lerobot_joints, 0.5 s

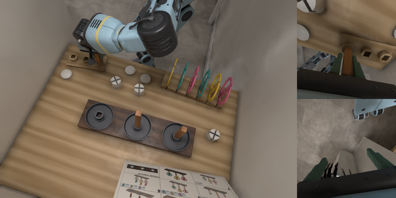R joints 47 115 21 135 -44 99 -131, 255 -338 399, 0 0 -100, 0 100 0, 110. L joints -48 122 52 115 99 -59 -72, 417 272 75, -11 -18 -98, 84 -54 0, 25. Torso joints 396. Base. Camera 464 832 834, -21 -32 -92, -91 41 7
{"right_j1.pos": 47.0, "right_j2.pos": 114.6, "right_j3.pos": 20.9, "right_j4.pos": 134.7, "right_j5.pos": -43.8, "right_j6.pos": 99.3, "right_j7.pos": -130.9, "right_grip.pos": 100, "left_j1.pos": -47.9, "left_j2.pos": 122.5, "left_j3.pos": 51.7, "left_j4.pos": 115.4, "left_j5.pos": 98.6, "left_j6.pos": -58.8, "left_j7.pos": -72.4, "left_grip.pos": 23, "t1.pos": 396.0, "forward.pos": 0.0, "left.pos": 0.0, "turn_left.pos": 0.0}

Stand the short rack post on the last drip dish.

{"right_j1.pos": 47.2, "right_j2.pos": 114.6, "right_j3.pos": 20.9, "right_j4.pos": 134.7, "right_j5.pos": -43.7, "right_j6.pos": 99.4, "right_j7.pos": -130.9, "right_grip.pos": 100, "left_j1.pos": -45.8, "left_j2.pos": 121.5, "left_j3.pos": 52.5, "left_j4.pos": 116.4, "left_j5.pos": 99.9, "left_j6.pos": -61.0, "left_j7.pos": -72.3, "left_grip.pos": 0, "t1.pos": 395.5, "forward.pos": 0.0, "left.pos": 0.1, "turn_left.pos": 0.0}
